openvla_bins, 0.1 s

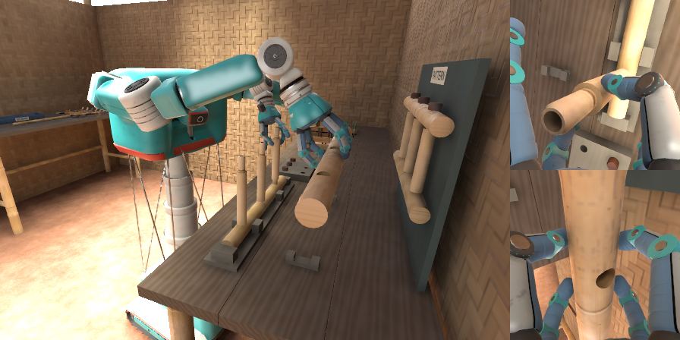R 155 -29 544, 54 84 9, 28 -8 -96, 53, tips 0 -35 122, 32 0 123, 0 31 123, -35 0 122. L 74 -97 969, 25 96 -12, -87 17 -47, 20, tips 0 16 122, 76 0 122, 0 -17 122, -83 0 119. Base. Camera 449, 2 -94 -34

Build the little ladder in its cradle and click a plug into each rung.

128 128 128 128 128 128 78 128 128 128 128 128 127 128 128 127 128 128 128 128 132 129 128 128 128 12 128 135 132 128 128 128 128 118 134 128 128 128 128 128 128
